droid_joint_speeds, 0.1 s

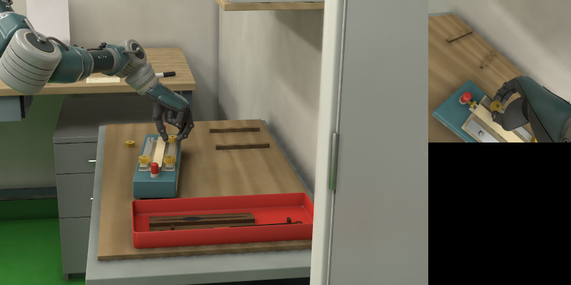R joints 41 53 -71 114 22 -64 66, 493 -150 82, 0 0 -100, 100 4 0, 17, tips 14 31 124, 24 64 125, 6 62 125, -11 42 56, -22 42 51. Torso joints 792. Base. Camera 415 -1785 623, 10 94 -32, 99 -11 0

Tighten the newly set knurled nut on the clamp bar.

[-0.20, -0.67, 0.37, -0.21, -0.31, -1.59, 1.43, 0.98, 0.000, -0.043, 0.020, 0.006, 0.021, 0.008, 0.002, 0.028, 0.012, 0.000, 0.000, 0.000, 0.000, 0.000, 0.000, 0.001, 0.000, 0.000, 0.00]
